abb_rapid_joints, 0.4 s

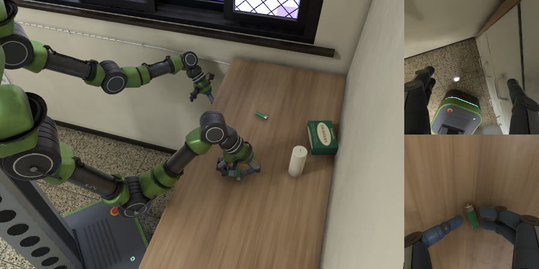R joints 6 20 113 160 96 22, 581 -309 880, 1 -1 -100, -80 60 -1, 26, tips 0 -22 130, 12 21 130, -12 21 130. L joints 7 38 44 42 -71 95, 715 224 658, 6 -2 -100, 39 -92 4, 126, tips 0 75 145, 12 -74 147, -12 -74 147. Torso joints 492. Camera 241 -862 1869, 24 59 -77, 90 -44 -5
T_ROB_R: MoveAbsJ [5.7,20.4,113.1,160.1,96.4,22.3], vmax, fine, tool0;
T_ROB_R: g_MoveTo 26.4;
T_ROB_R: Set_thumb [0.0,-22.2,129.6];
T_ROB_R: Set_index [11.5,21.2,130.3];
T_ROB_R: Set_middle [-11.5,21.2,130.3];
T_ROB_L: MoveAbsJ [7.0,38.4,44.0,42.4,-71.5,95.3], vmax, fine, tool0;
T_ROB_L: g_MoveTo 126.1;
T_ROB_L: Set_thumb [0.0,75.2,145.4];
T_ROB_L: Set_index [11.5,-74.1,146.5];
T_ROB_L: Set_middle [-11.5,-74.1,146.5];
Set_torso [491.6];

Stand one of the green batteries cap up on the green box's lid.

T_ROB_R: MoveAbsJ [5.8,19.3,112.3,160.2,94.5,22.9], vmax, fine, tool0;
T_ROB_R: g_MoveTo 26.8;
T_ROB_R: Set_thumb [0.0,-22.6,128.9];
T_ROB_R: Set_index [11.5,21.5,130.4];
T_ROB_R: Set_middle [-11.5,21.5,130.4];
